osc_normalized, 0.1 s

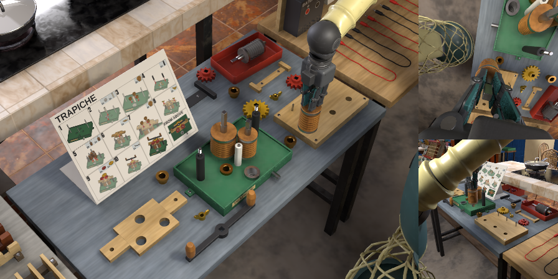R 526 -3 217, 0 -1 -100, 98 -22 0, 17. Base. Camera 43 1128 1407, 40 -52 -75, -80 -61 0

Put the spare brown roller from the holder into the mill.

[0.043, 0.145, 0.019, -0.001, -0.003, -0.015, 0.97, 0.000, 0.000, 0.000]
